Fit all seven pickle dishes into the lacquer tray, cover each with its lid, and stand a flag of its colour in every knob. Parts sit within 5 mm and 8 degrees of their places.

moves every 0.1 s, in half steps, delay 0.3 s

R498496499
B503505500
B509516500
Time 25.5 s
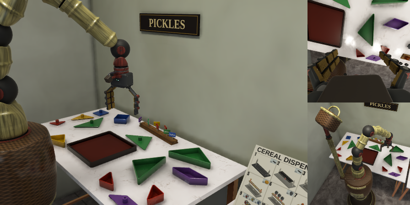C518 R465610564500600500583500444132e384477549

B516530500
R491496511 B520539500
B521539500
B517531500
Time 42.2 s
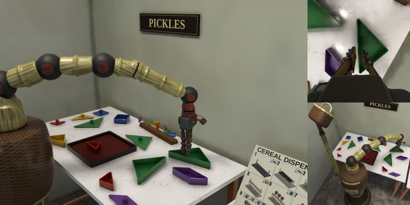C518 R540667584499600500556501583020e443559573

hold
hold
R494494500
hold
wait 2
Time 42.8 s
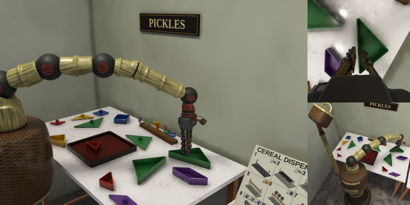C518 R540667584500600500556500583020e443559573

R497502497
R498508494
R500514494
R502518493
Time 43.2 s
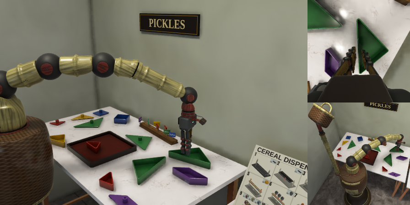C518 R540668584500600500556500583020e443559573

R498522494
R495524497499500498492
R496520499
R496512501
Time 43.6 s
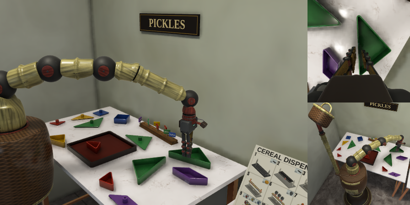C518 R541672583499600500556500583020e444564573

R496508499
R496506499
R496502499
hold
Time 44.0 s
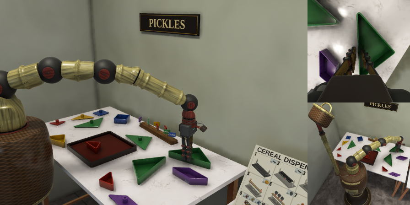C518 R541676583500600500556500583019e444566573

hold
R496494499500500500488
hold
R496496499
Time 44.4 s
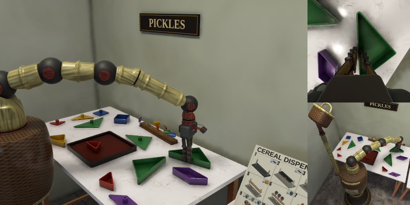C518 R541677583500600500556500583012e444567573

hold
hold
hold
hold
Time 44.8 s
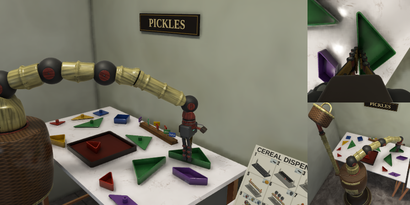C518 R541677583500600500556500583004e444567573

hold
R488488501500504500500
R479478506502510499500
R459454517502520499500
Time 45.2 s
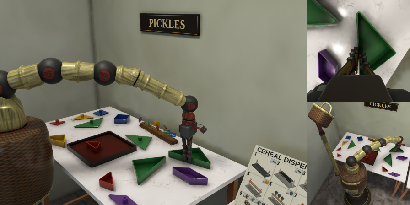C518 R541677583500600500556500583003e444567573

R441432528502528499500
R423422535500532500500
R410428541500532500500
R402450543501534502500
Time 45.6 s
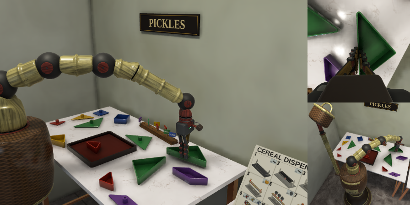C518 R536673586500600500564500577003e442558574

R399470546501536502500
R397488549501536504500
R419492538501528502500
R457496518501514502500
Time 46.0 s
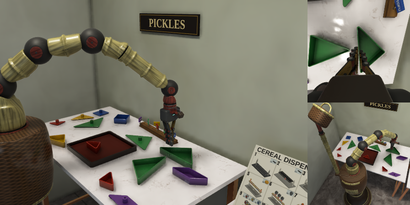C518 R517660595501600500581499559000e432533578

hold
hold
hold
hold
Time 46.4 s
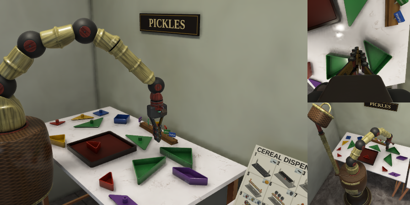C518 R504659601501600500589499545000e425523582

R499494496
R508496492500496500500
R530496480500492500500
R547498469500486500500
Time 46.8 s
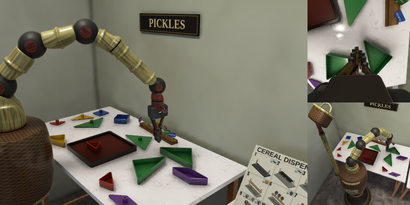C518 R504659601501600500589499545000e425523582

R557498460500482500500
R559502457500480500520
R554510463499482498500
R544520470499484498500
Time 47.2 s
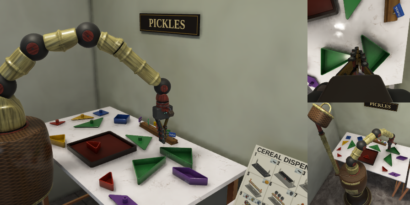C518 R512660596500600500586500551000e428527580

R526528481499488498500
R516526490499494498500
R505518495
R499508496
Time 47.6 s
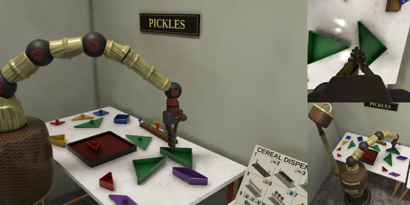C518 R523663589500600500579500562000e434537576

hold
R496496499
hold
hold
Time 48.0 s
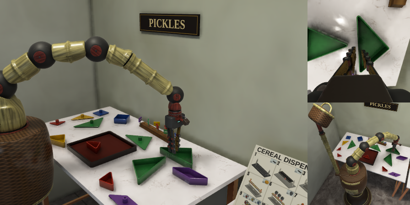C518 R525667588500600500578500563020e436541575

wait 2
R496506501500498500500
R496516501
R496528501
R498530501500500500492
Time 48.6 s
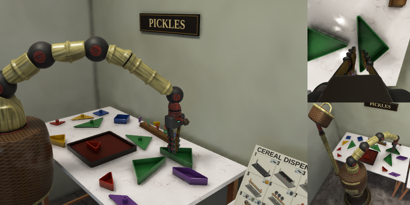C518 R524668588500600500577500563020e436542575

R498526499
R496518499
R496512499
R496508499
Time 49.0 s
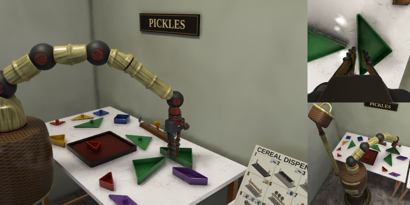C518 R525674588500600500577500564020e438546576

R498504499
hold
hold
R496496499499500498488
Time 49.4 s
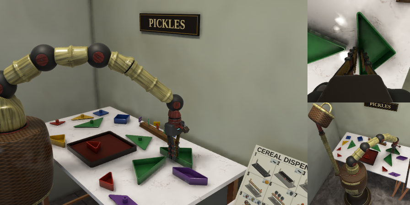C518 R524677588500600500577500564012e438548576

hold
hold
hold
hold
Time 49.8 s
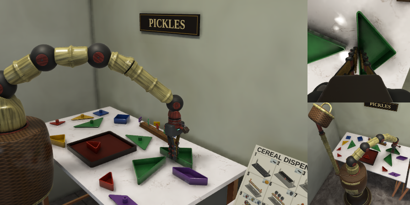C518 R524678588500600500577500564006e438548576

hold
hold
hold
hold
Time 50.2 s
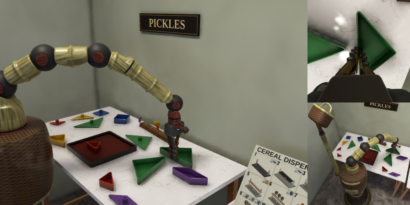C518 R524678588500600500577500564004e438548576

hold
R500494500
hold
hold
R498494499
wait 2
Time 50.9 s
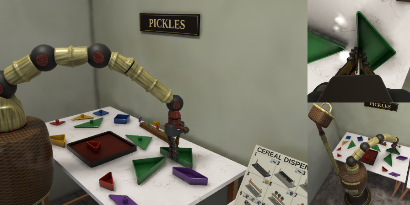C518 R525678588500600500577500564003e438549576

R498486499
R498476499
R498452501
R492430502502502499500
R480420510502510499500
R461428517500520500500
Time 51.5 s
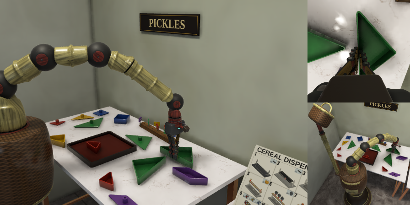C518 R525675588500600500577500564003e438547576

R436450530500528500500
R416470543500532500500
R400488550500534500500
R396490551502534499500
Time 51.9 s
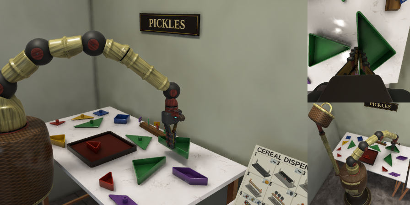C518 R519661590501600500583500555003e433535576

R396492551502534501500
R396494551502534501500
R396496551501534502500
R394494551500534500500
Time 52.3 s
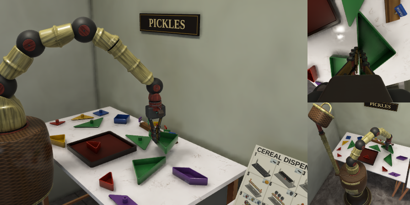C518 R496659602501600500595499530003e421519583

R396492551500534500500
R394494551502534499500
R394494551502536501500
R396494551501536502500
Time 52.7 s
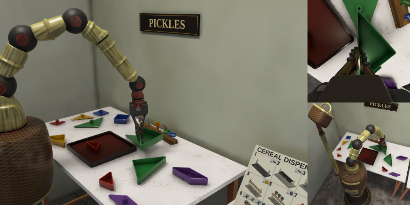C518 R475659614502600499600498505003e410510590

R396494551500534500500
R394496551500534500500
R394494551502534499500
R396494551502534501500
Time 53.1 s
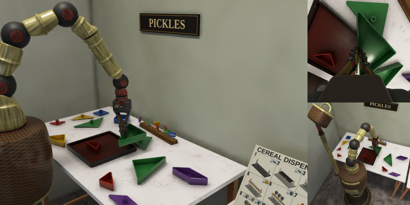C518 R456659623501600499598498482003e402506595

R396494551501534502500
R396494551501534502500
R400496550500534500500
R407494548500534500500
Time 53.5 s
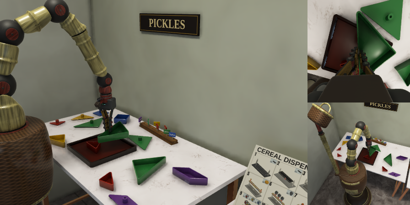C518 R434659635502600499591498458003e390501601

R421496538500534500500
R439498529500534500500
R460506519501528502500
R478512510501518502500
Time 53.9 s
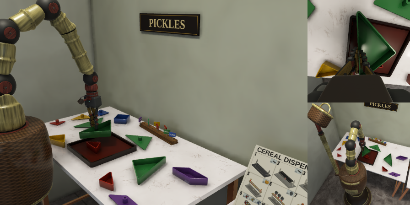C518 R414659645502600498577497436003e379499608

R491514505500510500500
R498508501
R499502498
hold
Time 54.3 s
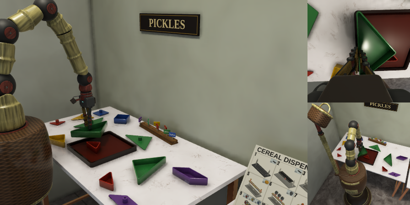C518 R406662649501600498565498424003e375500612

hold
R501494498
hold
hold
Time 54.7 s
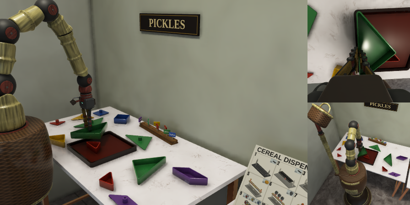C518 R406663649501600498564497423003e375501613

R501496498
R503498497
hold
hold
hold
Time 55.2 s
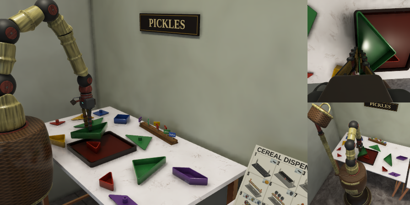C518 R406663649501600498564497423003e375501613

R499496496
R499500496
R499506498
R499508498
R499508498
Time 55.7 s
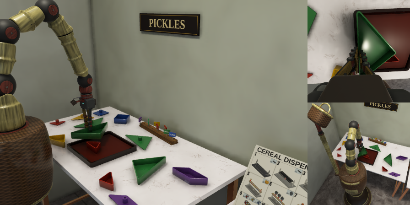C518 R406664649501600498564497423003e376501613

R501506498
R501506496
R501506496
R498506494
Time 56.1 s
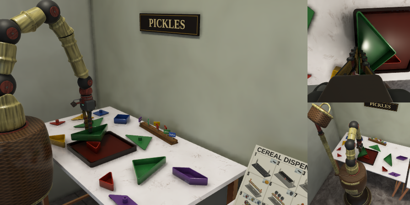C518 R406666649501600498564497423003e377503614

R498506494
R498506494
R501506496
R501506496
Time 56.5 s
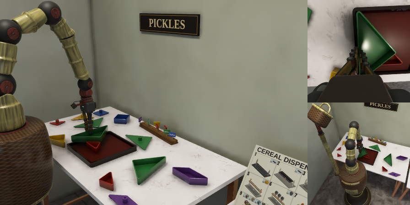C518 R406669649501600498564497423003e378504615

R499506496
R499506498
R499506498
R499508498
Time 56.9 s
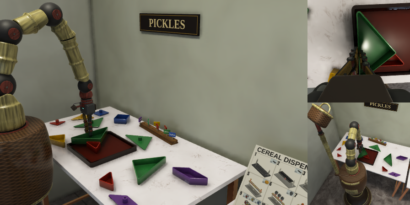C518 R406671648501600498564497423003e379506616

R499508498
R499506498
hold
R499498498500498500510
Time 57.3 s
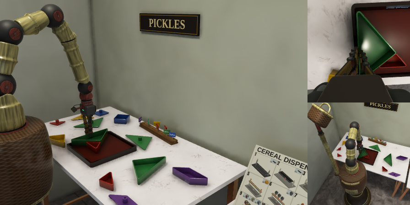C518 R406674648501600498564497423003e380508618

hold
hold
hold
hold
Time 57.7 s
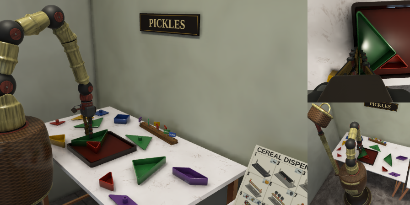C518 R406675648501600498565498424003e380509618

hold
hold
hold
hold
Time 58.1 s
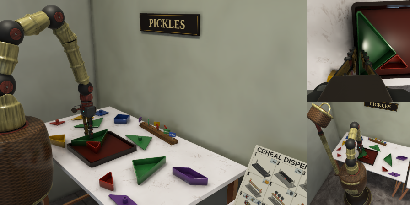C518 R406675648501600498565497424016e380509618

hold
R501488498
R501478498502500499504
R501460498
R500450494500502500500
R511452487500508500500
